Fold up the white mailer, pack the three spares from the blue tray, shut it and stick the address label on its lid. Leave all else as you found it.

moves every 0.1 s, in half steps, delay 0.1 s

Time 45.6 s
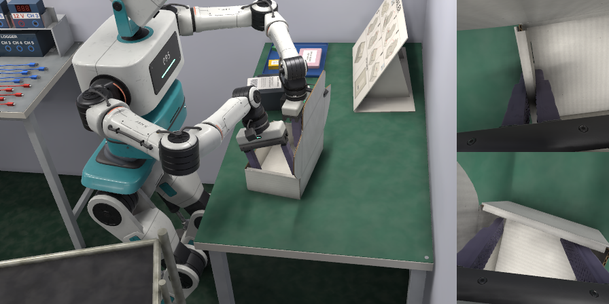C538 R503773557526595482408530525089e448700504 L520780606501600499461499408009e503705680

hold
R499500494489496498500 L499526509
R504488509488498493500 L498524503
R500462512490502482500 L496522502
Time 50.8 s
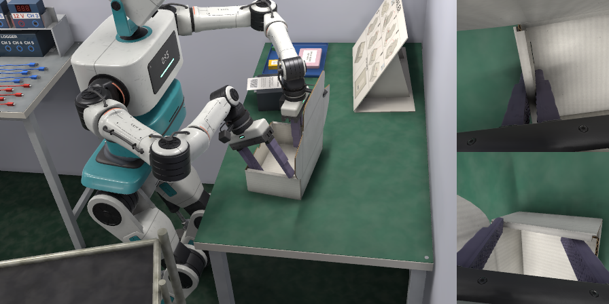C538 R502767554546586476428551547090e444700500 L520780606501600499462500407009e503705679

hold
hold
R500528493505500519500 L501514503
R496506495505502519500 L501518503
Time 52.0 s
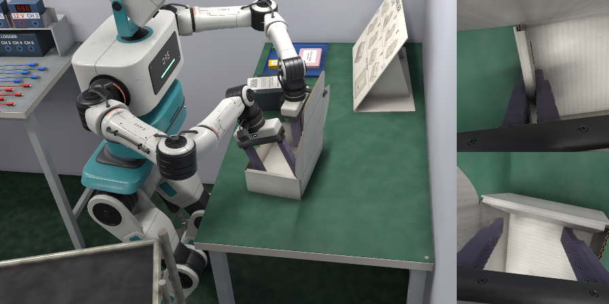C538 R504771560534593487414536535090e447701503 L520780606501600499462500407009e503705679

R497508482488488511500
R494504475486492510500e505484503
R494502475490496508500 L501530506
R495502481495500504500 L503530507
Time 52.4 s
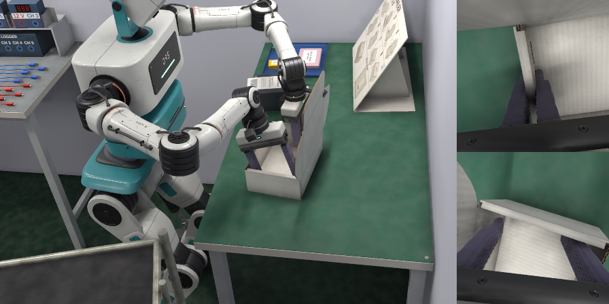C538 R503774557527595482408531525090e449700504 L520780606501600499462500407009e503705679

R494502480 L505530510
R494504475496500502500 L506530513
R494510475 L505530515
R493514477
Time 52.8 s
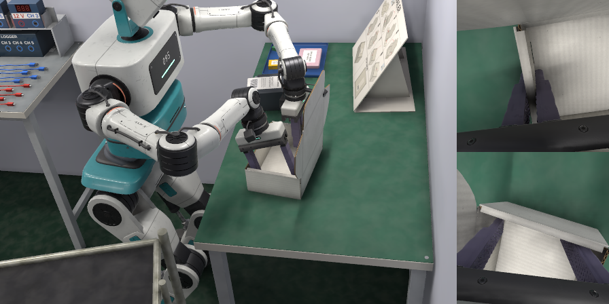C538 R503773556527595483408530526089e448699503 L520780606501600498462499407009e503705680

R493518477
R493520477
hold
hold
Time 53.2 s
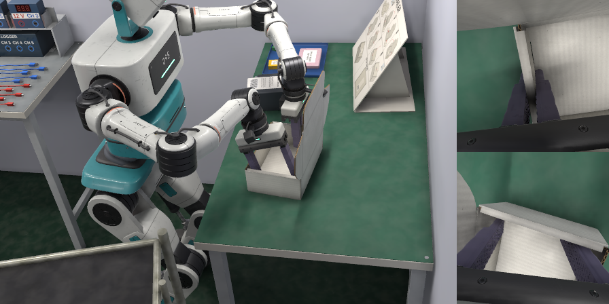C538 R503774556527595483408530526088e447700503 L520780606501600499462499407009e503705679

R494520480 L506530513
R494520482 L504530512
R498520485 L504530509
R498520487
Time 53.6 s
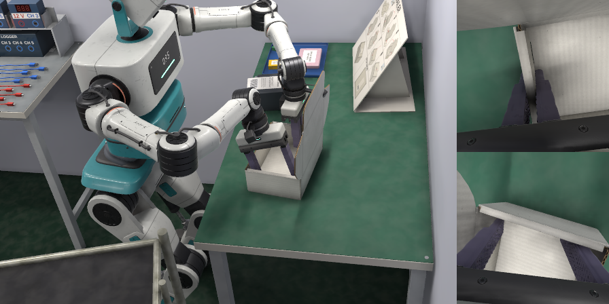C538 R503774556526595483408530526089e448700503 L520780606501600499462500407009e503705679

R497518489 L502530508
R499516490 L503530507
hold
R499512490
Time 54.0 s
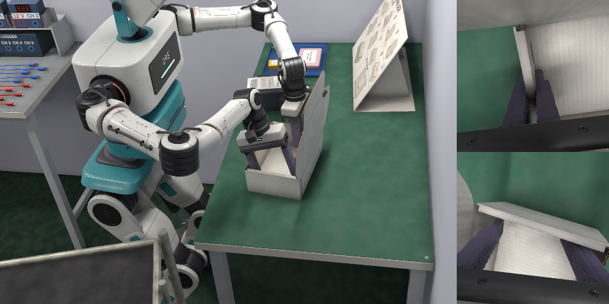C538 R503775556525595482408529526089e449700504 L520780606501600499462500407009e503705679

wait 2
R500512493 L501530506
R502512497
R502510497
R504508498 L501530503
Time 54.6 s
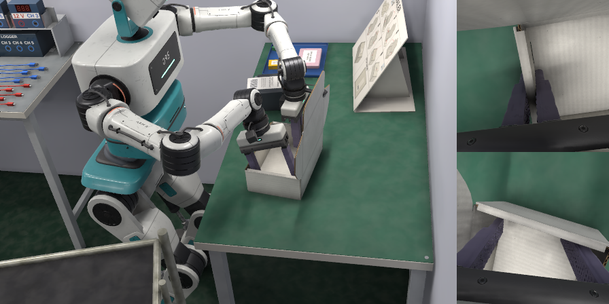C538 R503776556525595481408529525089e449701505 L520780606501600499462500407009e503705679

R503506499
R504506500
R504504500
hold
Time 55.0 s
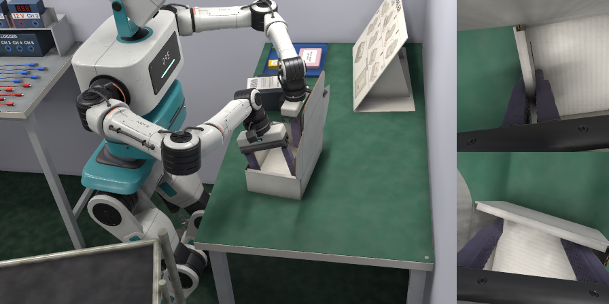C538 R503776556525595480407529524090e450701505 L520780606501600499462500407009e503705679

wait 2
R506494506498500496500
R505482510496500491500
R499456506497506479500
R492436495499516471500
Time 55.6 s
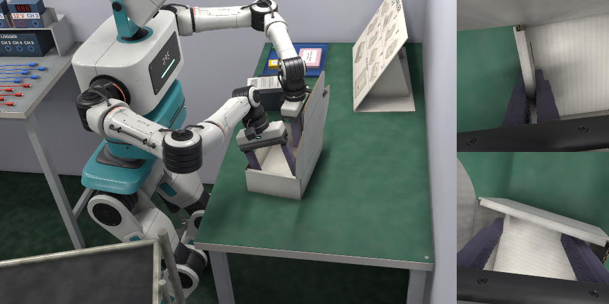C538 R503774558528594479408533523090e450700506 L520780606501600499462500407009e503705679

R489454479509534475500
R492486467518544483500
R498510473514530492500
R502520485506508499500
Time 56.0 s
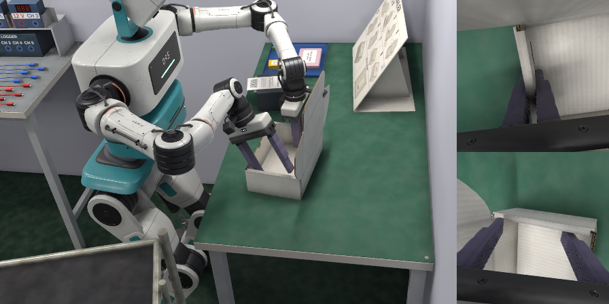C538 R501764554540589476424546545090e446698501 L520780606501600499462500407009e503705679

R504520490499498502500
hold
hold
hold
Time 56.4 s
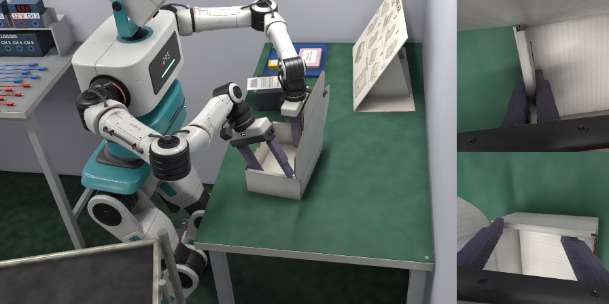C538 R501766553541589478426546549090e444699500 L520780606501600499462500407009e503705679

R503516492
R504524493496496502500
R505530492
R506536490
R506542490499496506500
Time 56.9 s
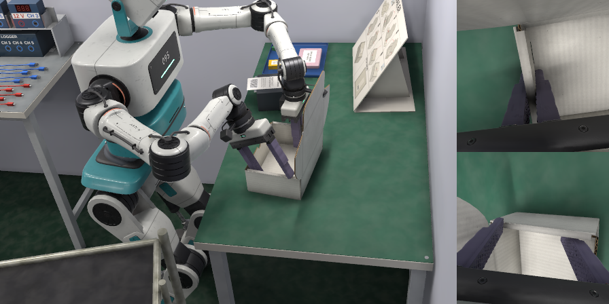C538 R501767553542588478426547548090e444700500 L520780606501600499462500407009e503705679

R507550488
R506550487
hold
hold
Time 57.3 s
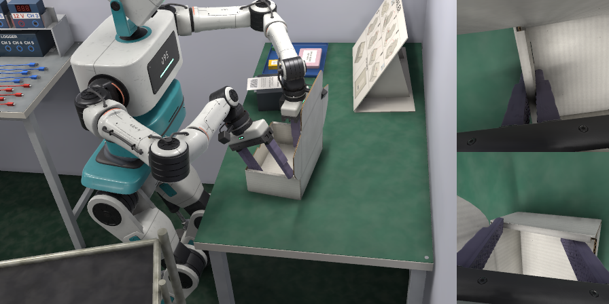C538 R502768553546586476428551547090e444701500 L520780606501600499462500407009e503706678

hold
R498526496500504519500 L501526503
R492508505500510519500 L501522503
R494488510506504513500 L501518503
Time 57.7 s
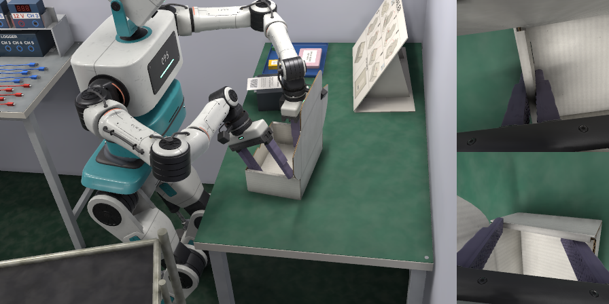C538 R501768553545586474429552547091e445701501 L520780606501600499462500407009e503705679

R497468512513492510500e485474486 L501514503501502503510
R500446512518486520500 L501508503501502503503
R494436506518478535500 L501504503502502501521
R479438480510448537500 L499502502
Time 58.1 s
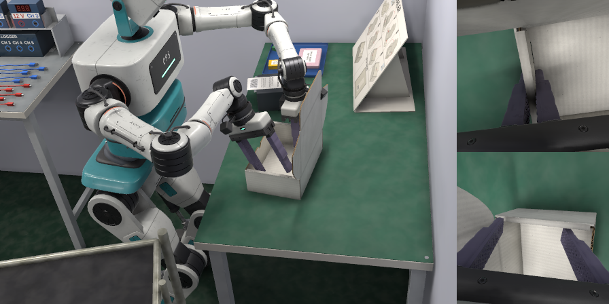C538 R501761555537591481423541549090e444696500 L520780606501600499462500408009e503705679

R467444447502420532497 L500498500
R464452428498408527500 L500496500
R471456425497406524500 L500492500
R483464428495404520500 L502482501
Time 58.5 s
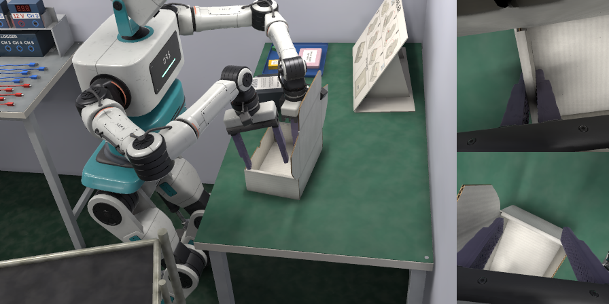C538 R495748546518598498402518503090e433691492 L520780606501600500461500408021e503705679

R498470428493402515508 L500464500
R514476429492402509500 L500428500
R524480428493402507513 L500398504502496501515
R528482428491402506500 L504398531501480503500
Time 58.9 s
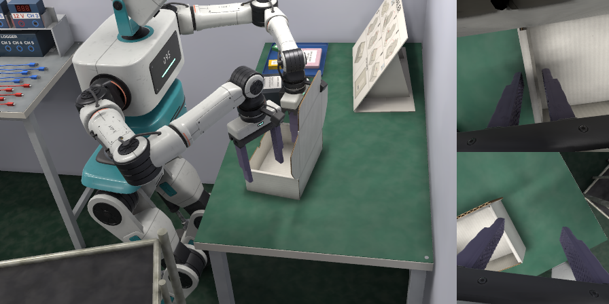C538 R494740530506600503423506436090e428690489 L520771606501600500461500408030e503700680

R525484433491410506500 L512422564499460502520
R516490458493444503500 L523454604500436500500e480474589
R507498485496480500500 L529480631502418501519e470484606
Re497492501 L531492644502412501500
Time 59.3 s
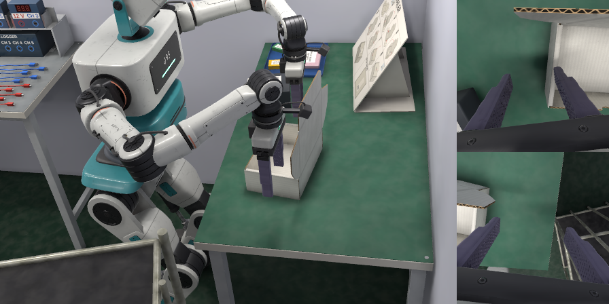C538 R498737518500600501471501404100e431690491 L522754616500600499482499402065e501692691

L531494644500414500510
R502500501500500500500 L528496644500422500500
L526496643502432501500
L524500644502444501500
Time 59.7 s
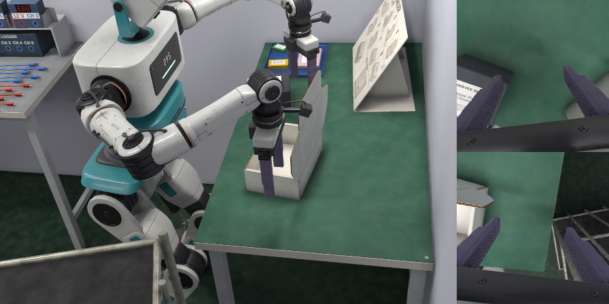C538 R499737517500600500474500403100e431688491 L529752651501600499551499414094e490692715

L521504645502454501500
L520506646502460501500e439506561
L521506645500464500503e442506551
R498502499 L521506645501464498500e452506539
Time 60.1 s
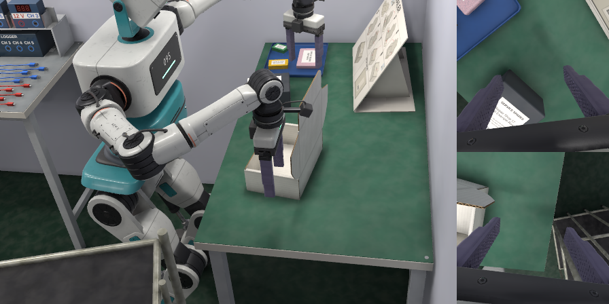C538 R499737517500600500474500403100e431688491 L534752683500600499579500439094e477695731

L519508644503464499500
L521506645503464499500
L520512639502464501500
L515542613502470501500
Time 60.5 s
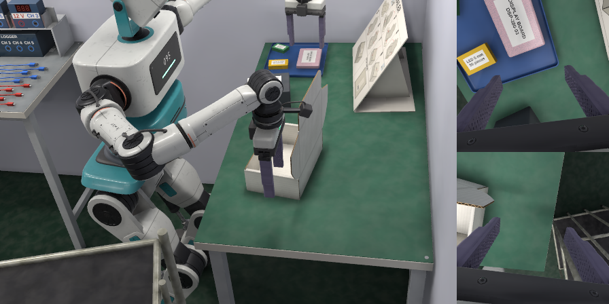C538 R499737517500600500474500403100e431688491 L538753715500600499593500463097e468696738

L513570578503480499500
L507554542503490499500
L504520512501498498500
hold
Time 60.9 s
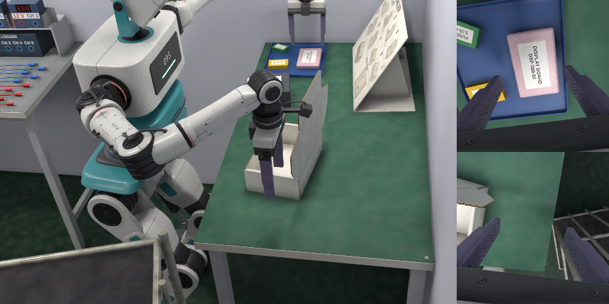C538 R499737517500600500474500403100e431688491 L540763733499600500598501479097e466698739

hold
hold
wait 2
R500498500
hold
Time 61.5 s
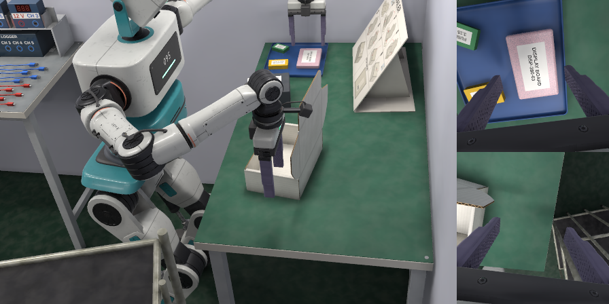C538 R499737517500600500474500403100e431688491 L541764733500600500598500479097e466699739

hold
hold
L501532498
L504562498
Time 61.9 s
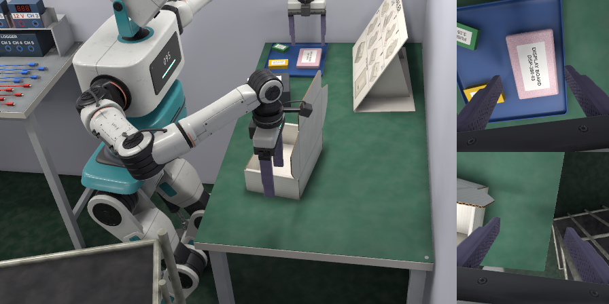C538 R499737517500600500474500403100e431688491 L541765733500600500598500479097e466698739

L503564499500498500500
L500546500
L494526501
L493510500
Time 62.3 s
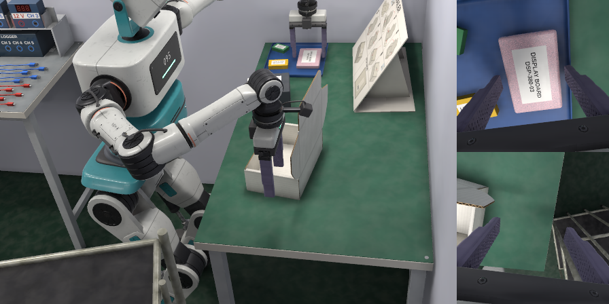C538 R499737517500600500474500403100e431688491 L541777733500600500598500480097e467701739

L494508501
L499512502500500500483
L500512500
L500508500
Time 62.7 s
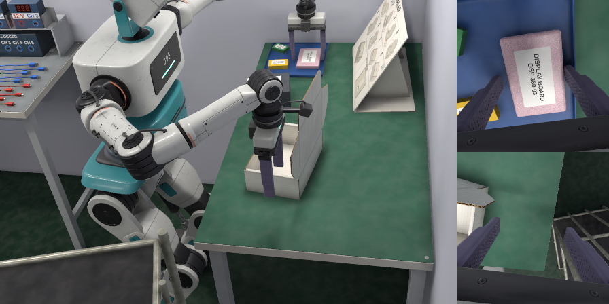C538 R499737517500600500474500403100e431688491 L540779733500600500598500480097e466701739

hold
L500502500
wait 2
L500454500
L500406500
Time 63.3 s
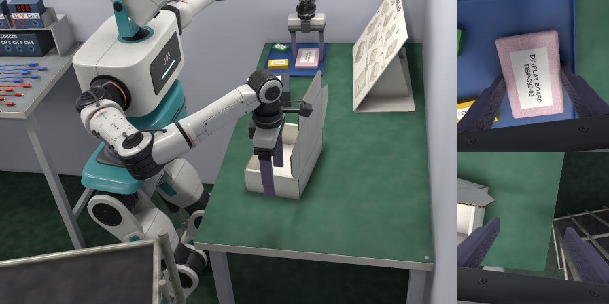C538 R499737517500600500474500403100e431688491 L540780733500600500598500480083e466701739

L499386494500502500500
L495396481500510500500
L491430435502532501500e505482496
L482466388502554501500e510488492
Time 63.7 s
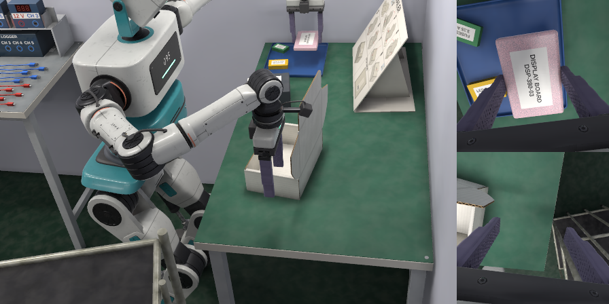C538 R499737517500600500474500403100e431688491 L540758731501600500597499477083e465698740

R498502499 L477490363500566500500e516490489
L476500360499570502500
L475502358499570502500
L476504356499570502500
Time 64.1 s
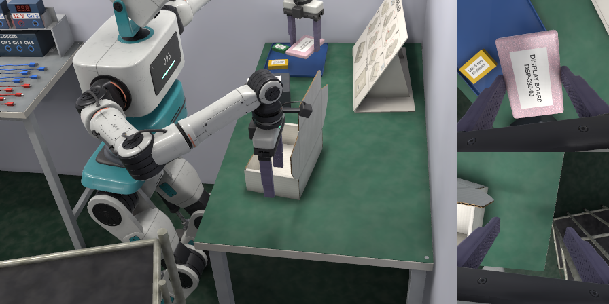C538 R499737517500600500474500403100e431688491 L536753708501600501581500441083e469696737

L475504358497568501500
L475504358497568501500
L475502358499564502500
L473502358499558502500e561484427
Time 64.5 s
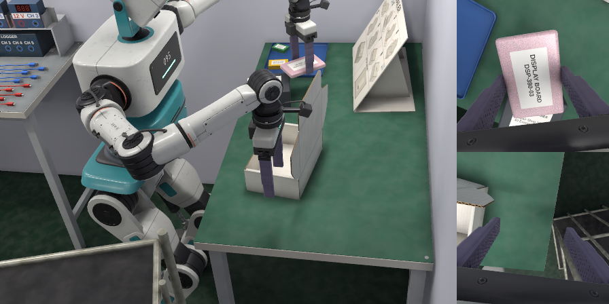C538 R499737517500600500474500403100e431688491 L531754677501600501540500408083e480695728

L469502361497548501500e558486421
L468500362498538499500e555492414
L466502361498530499500e552494405
L463502362499524502500e545494396
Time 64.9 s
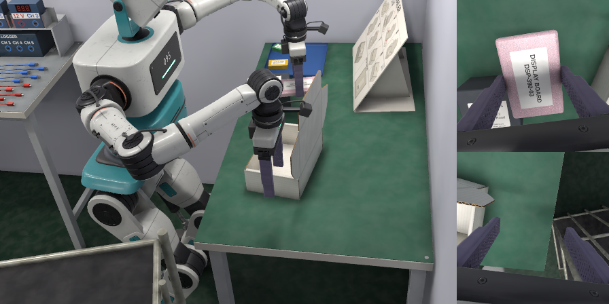C538 R499736517500600500474500403100e431688491 L524755642500600501497501400083e493692710

L462502364499522502500e538492385
L463500362498524499500
L463500362498524499500
L463502362498524499500
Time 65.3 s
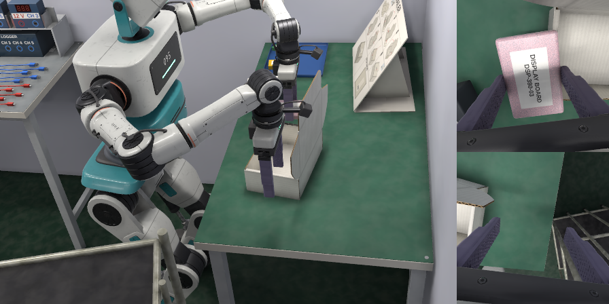C538 R499737517500600500474500403100e431688491 L516755616500600501481501402083e502691685

L466504366498522499500
L470504373498518499500
L480508389
L489512411498504499500
